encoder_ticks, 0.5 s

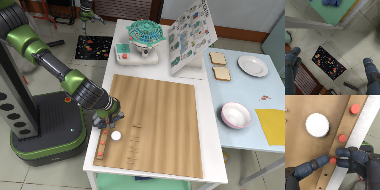R joints 51 -7 83 35 -57 112, 337 -465 824, -5 0 -100, -100 -3 5, 11, tips 0 -15 130, 12 14 131, -12 14 131. L joints 14 1 62 0 -80 1, 420 307 749, 37 11 -92, -89 -25 -39, 126, tips 0 75 145, 12 -74 147, -12 -74 147. Torso joints 806. Base. Camera 258 -885 1578, 28 55 -79, 94 -32 11
2632,1970,2989,2447,1398,3327,11,0,-15,130,12,14,131,-12,14,131,2209,2055,2755,2052,1138,2064,126,0,75,145,12,-74,147,-12,-74,147,806,0,0,2048

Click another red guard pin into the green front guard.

2632,1970,2989,2447,1398,3327,5,0,-14,129,12,4,131,-12,11,131,2208,2055,2755,2051,1138,2065,126,0,75,145,12,-74,147,-12,-74,147,806,0,0,2048
